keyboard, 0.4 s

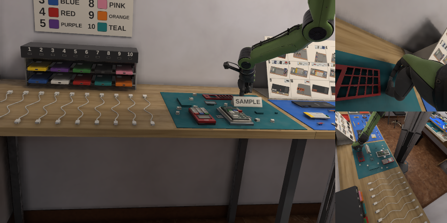R 355 358 1346, 4 100 1, 34 -2 94, 4, tips 18 32 107, 19 59 108, 7 43 70, -10 41 62. Base. Camera 355, 2 31 95, 100 -7 0

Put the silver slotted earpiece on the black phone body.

> a1 r6 q1 l1 x4 middle 0 0 -3 ring 0 1 -3
